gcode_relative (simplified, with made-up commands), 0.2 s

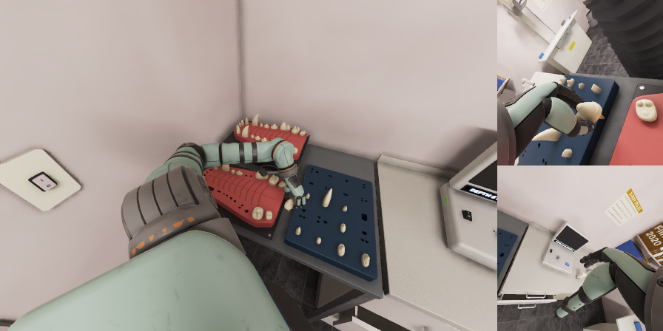R 429 -172 624, 0 0 -100, 100 0 0, 81, tips 13 -10 103, 18 89 104, 3 90 105. L 362 301 71, 1 0 -100, -14 99 0, 26, tips 13 -19 104, 20 -57 105, 5 -57 105. Base. Head 58 44. Camera 36 72 609, 38 62 -69, 85 -52 0

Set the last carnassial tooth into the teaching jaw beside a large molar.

T2 G91 G1 X-14.5 Y10.2 Z4.1 A0.2 B0.3 C-8.4 S11.2
